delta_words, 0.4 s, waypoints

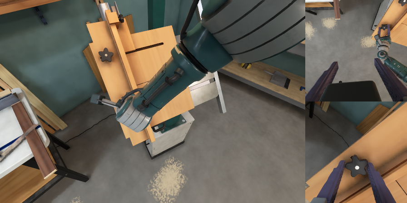R -106 381 283, -31 71 64, 40 -51 76, 48. L -187 -15 90, 0 100 0, 66 0 75, 80. Camera 1476, 0 79 61, 100 0 0

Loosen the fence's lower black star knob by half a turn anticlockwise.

R down 1 near 1 tipaway 7 ccw 17 tipright 15 open 18 L right 0
